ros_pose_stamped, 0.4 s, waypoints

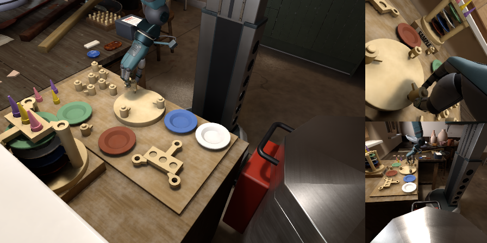R 443 -84 802, -1 -15 -99, 100 -3 0, 12, tips 15 27 125, 15 64 125, 7 43 70. Camera 912 448 1294, -60 -40 -70, -60 80 5
pose: {position: {x: 0.4434, y: -0.0836, z: 0.8016}, orientation: {x: 0.715, y: 0.695, z: -0.056, w: 0.053}}
gripper: {position: 0.0120}
thumb: {thumb_x: 0.0149, thumb_y: 0.0266, thumb_z: 0.1247}
index: {index_x: 0.0151, index_y: 0.0639, index_z: 0.1255}
middle: {middle_x: 0.0067, middle_y: 0.0435, middle_z: 0.0702}

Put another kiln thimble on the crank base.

pose: {position: {x: 0.4434, y: -0.0833, z: 0.7848}, orientation: {x: 0.721, y: 0.689, z: -0.052, w: 0.045}}
gripper: {position: 0.0000}
thumb: {thumb_x: 0.0152, thumb_y: 0.0307, thumb_z: 0.1247}
index: {index_x: 0.0153, index_y: 0.0603, index_z: 0.1246}
middle: {middle_x: 0.0066, middle_y: 0.0433, middle_z: 0.0707}
